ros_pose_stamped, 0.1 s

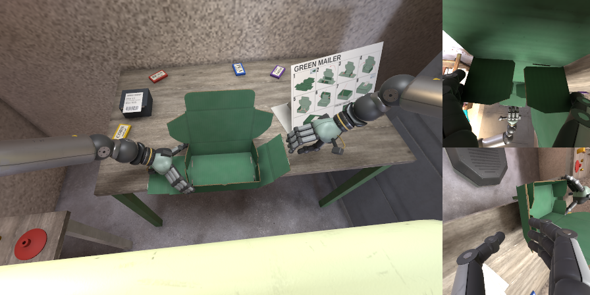R 463 -303 936, -2 64 -77, 11 77 63, 39, tips 0 -29 145, 23 29 147, 0 28 146, -23 28 146. L 465 70 853, -4 -80 -59, 100 -3 -3, 126, tips 0 97 130, 23 -87 137, 0 -92 135, -23 -96 133. Base. Head -6 58. Camera 122 -8 1537, 52 -5 -85, -10 -100 0
right_pose: {position: {x: 0.4629, y: -0.3034, z: 0.9364}, orientation: {x: -0.046, y: -0.940, z: -0.337, w: 0.027}}
right_gripper: {position: 0.0393}
right_thumb: {thumb_x: 0.0000, thumb_y: -0.0293, thumb_z: 0.1449}
right_index: {index_x: 0.0230, index_y: 0.0293, index_z: 0.1468}
right_middle: {middle_x: 0.0000, middle_y: 0.0277, middle_z: 0.1463}
right_ring: {ring_x: -0.0230, ring_y: 0.0277, ring_z: 0.1463}
left_pose: {position: {x: 0.4649, y: 0.0702, z: 0.8527}, orientation: {x: 0.634, y: 0.628, z: -0.333, w: 0.304}}
left_gripper: {position: 0.1261}
left_thumb: {thumb_x: 0.0000, thumb_y: 0.0971, thumb_z: 0.1295}
left_index: {index_x: 0.0230, index_y: -0.0873, index_z: 0.1371}
left_middle: {middle_x: 0.0000, middle_y: -0.0917, middle_z: 0.1349}
left_ring: {ring_x: -0.0230, ring_y: -0.0956, ring_z: 0.1333}
base: {forward: 0.0000, left: 0.0000, turn_left: 0.000}
head: {pan: -0.100, tilt: 1.018}

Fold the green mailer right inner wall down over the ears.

right_pose: {position: {x: 0.4574, y: -0.3037, z: 0.8835}, orientation: {x: 0.000, y: -0.902, z: -0.431, w: 0.000}}
right_gripper: {position: 0.0404}
right_thumb: {thumb_x: 0.0000, thumb_y: -0.0303, thumb_z: 0.1450}
right_index: {index_x: 0.0230, index_y: 0.0288, index_z: 0.1467}
right_middle: {middle_x: 0.0000, middle_y: 0.0280, middle_z: 0.1463}
right_ring: {ring_x: -0.0230, ring_y: 0.0280, ring_z: 0.1463}
left_pose: {position: {x: 0.4650, y: 0.0698, z: 0.8521}, orientation: {x: 0.634, y: 0.628, z: -0.333, w: 0.304}}
left_thumb: {thumb_x: 0.0000, thumb_y: 0.0940, thumb_z: 0.1315}
left_index: {index_x: 0.0230, index_y: -0.0873, index_z: 0.1370}
left_middle: {middle_x: 0.0000, middle_y: -0.0905, middle_z: 0.1356}
left_ring: {ring_x: -0.0230, ring_y: -0.0942, ring_z: 0.1339}
base: {forward: 0.0001, left: -0.0002, turn_left: 0.000}
head: {pan: -0.103, tilt: 1.018}
